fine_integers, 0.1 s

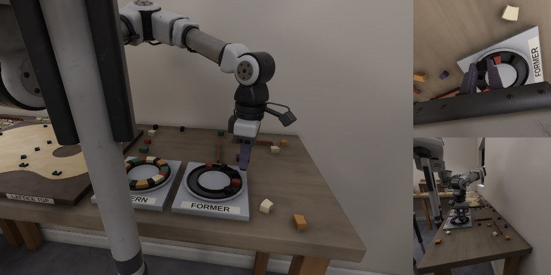R 282 -420 934, 0 -1 -100, -89 46 -1, 19. Base. Camera -157 -253 1220, 89 -14 -44, -14 -99 2
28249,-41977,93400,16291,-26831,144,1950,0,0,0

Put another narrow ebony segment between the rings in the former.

25198,-36948,93301,17708,-25915,152,0,-5,-2,0
